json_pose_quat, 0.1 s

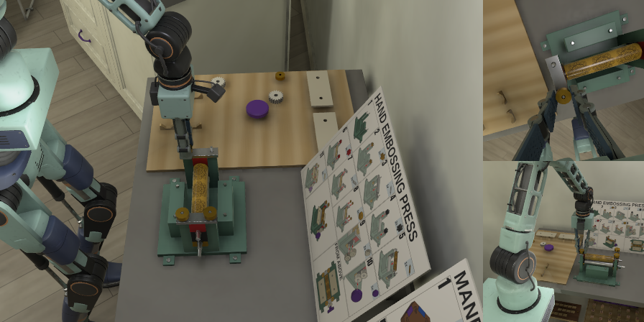R 440 -144 155, 0 0 -100, -4 -100 0, 26. Base. Camera 575 -966 1046, -1 65 -76, 100 -2 -3
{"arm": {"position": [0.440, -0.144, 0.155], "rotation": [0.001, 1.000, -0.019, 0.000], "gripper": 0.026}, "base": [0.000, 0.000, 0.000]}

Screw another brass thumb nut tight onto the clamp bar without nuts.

{"arm": {"position": [0.439, -0.143, 0.155], "rotation": [0.000, 0.963, -0.269, 0.005], "gripper": 0.013}}
